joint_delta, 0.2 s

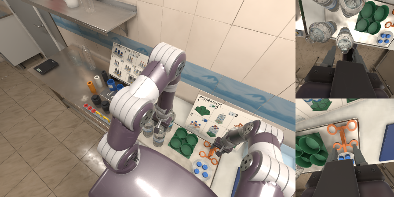R joints 2 77 19 68 0 15 -1, 474 -206 120, 0 0 -100, -2 -100 0, 50. L joints -6 31 27 123 -3 -1 8, 330 160 312, 0 0 -100, -1 -100 0, 55. Torso joints 991. Base. Camera 5 40 1058, 49 32 -81, 55 -84 0

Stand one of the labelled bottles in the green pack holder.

R500499501501500499500500 L498517514488555479447500 B500500500
